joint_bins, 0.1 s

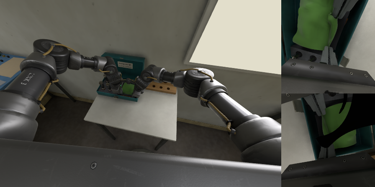R joints 71 -4 -99 62 -51 -13 66, 569 98 39, 18 35 -92, 98 -13 14, 2. L joints 86 21 -122 82 -50 -5 54, 582 200 39, 13 -5 -99, -98 13 -14, 3. Torso joints 828. Base. Head 5 55. Camera 122 7 693, 57 5 -82, 9 -100 0

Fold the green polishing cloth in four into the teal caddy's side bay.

128 128 128 127 127 129 128 0 128 128 128 127 128 129 128 0 128 128 128 128 128 128
